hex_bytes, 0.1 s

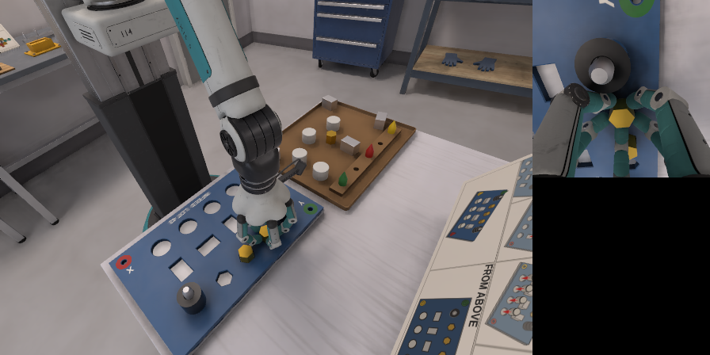R -40 477 313, 0 100 0, -24 0 -97, 29, tips 0 -23 145, 22 -6 146, 12 18 145, -13 18 145, -22 -6 146. Camera 513, -6 71 70, 100 8 0

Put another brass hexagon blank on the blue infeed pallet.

7FE8037FC800800800CCA80080080080080080080E80680A800800800800800800
